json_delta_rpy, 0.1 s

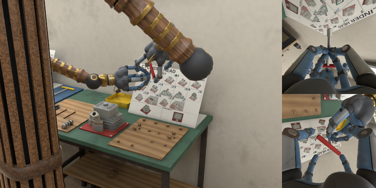R 606 40 318, 25 57 -78, 33 71 62, 130, tips 0 -75 179, 75 0 179, 0 75 179, -75 0 179. L 616 91 257, 91 -42 -1, 42 89 -17, 5, tips 0 11 175, 12 -2 176, 2 -13 176, -11 2 175. Base. Camera -500 -1137 807, 61 70 -36, 75 -66 0

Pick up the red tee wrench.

{"right": {"position": {"x": 0.1, "y": 0.8, "z": -0.5}, "rotation": {"roll": -0.1, "pitch": -0.3, "yaw": 0.0}, "grip": 0.66}, "left": {"grip": 0.00}}
